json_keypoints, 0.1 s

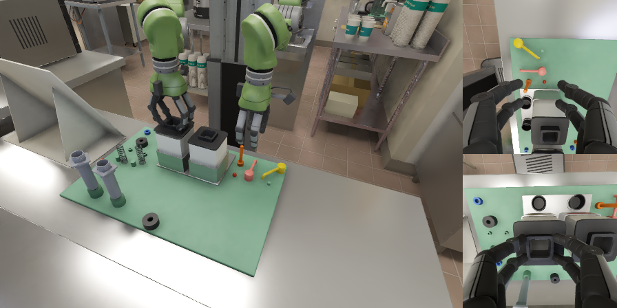R 448 -57 988, 0 0 -100, 12 99 0, 40, tips 18 -28 146, 18 28 146, -18 28 146, -18 -28 146. L 451 172 993, 0 0 -100, 99 -13 0, 55, tips 18 36 147, 18 -35 146, -18 -36 146, -18 35 146. Base. Camera 965 235 1353, -75 -17 -64, -25 97 4
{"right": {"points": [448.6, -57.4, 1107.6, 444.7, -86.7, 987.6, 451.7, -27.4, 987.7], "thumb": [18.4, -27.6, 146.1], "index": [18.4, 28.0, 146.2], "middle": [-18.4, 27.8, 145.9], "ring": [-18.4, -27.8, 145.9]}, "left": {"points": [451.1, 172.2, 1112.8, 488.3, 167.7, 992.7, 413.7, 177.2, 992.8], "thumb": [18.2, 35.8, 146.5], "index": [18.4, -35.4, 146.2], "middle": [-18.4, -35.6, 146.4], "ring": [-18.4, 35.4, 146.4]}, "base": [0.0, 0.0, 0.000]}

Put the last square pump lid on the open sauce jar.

{"right": {"points": [447.9, -57.5, 1102.0, 445.4, -79.4, 981.9, 450.7, -34.8, 982.1], "thumb": [18.4, -15.3, 142.7], "index": [18.4, 10.4, 141.5], "middle": [-18.4, 11.1, 141.4], "ring": [-18.4, -9.9, 141.4]}, "left": {"points": [450.9, 172.1, 1112.8, 488.2, 167.8, 992.8, 413.4, 177.2, 992.9], "thumb": [18.2, 36.1, 146.5], "index": [18.4, -35.1, 146.3], "middle": [-18.4, -35.9, 146.5], "ring": [-18.4, 35.5, 146.4]}, "base": [0.0, -0.1, 0.000]}
